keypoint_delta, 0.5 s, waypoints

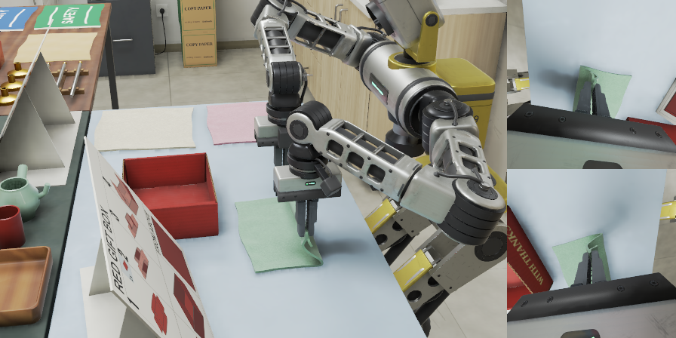R 56 662 1211, -1 100 1, 99 0 16, 4. L 91 663 1001, 1 100 0, -99 1 -16, 5. Base. Camera 739, 0 48 88, 100 1 0

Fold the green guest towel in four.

R464530497506500497498500495 L466530494502500503494500501 B499500500
